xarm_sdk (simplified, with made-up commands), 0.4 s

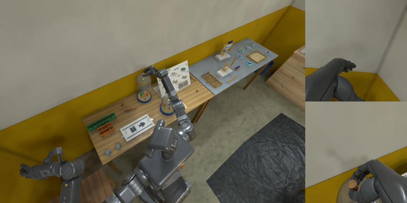R 659 -406 1161, 53 55 -64, 72 -70 0, 18, tips 15 25 124, 24 59 126, 6 56 126, -10 43 56, -22 42 51. L 387 491 1386, 86 11 -50, -3 -97 -25, 96, tips 15 12 123, 21 -106 124, 4 -106 125, -13 -107 122, -28 -104 102. Base. Camera -91 214 2139, 40 -40 -83, -68 -74 3
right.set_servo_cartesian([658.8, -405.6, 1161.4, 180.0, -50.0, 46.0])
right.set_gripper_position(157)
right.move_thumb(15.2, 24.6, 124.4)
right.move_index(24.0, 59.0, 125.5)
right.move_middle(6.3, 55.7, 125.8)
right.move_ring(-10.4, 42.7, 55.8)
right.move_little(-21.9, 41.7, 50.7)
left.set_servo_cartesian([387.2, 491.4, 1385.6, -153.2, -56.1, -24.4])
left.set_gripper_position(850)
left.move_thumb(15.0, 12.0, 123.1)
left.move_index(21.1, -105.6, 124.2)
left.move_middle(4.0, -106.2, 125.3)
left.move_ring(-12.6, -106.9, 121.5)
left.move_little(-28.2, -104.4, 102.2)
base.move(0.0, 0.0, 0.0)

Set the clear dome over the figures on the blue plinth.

right.set_servo_cartesian([659.9, -405.2, 1150.0, 180.0, -50.0, 45.9])
right.set_gripper_position(26)
right.move_thumb(17.2, 41.6, 120.4)
right.move_index(22.5, 51.0, 122.7)
right.move_middle(6.3, 49.7, 123.8)
right.move_ring(-10.6, 43.0, 55.8)
right.move_little(-21.3, 41.3, 51.2)
left.set_servo_cartesian([387.1, 491.5, 1385.6, -153.0, -56.1, -24.5])
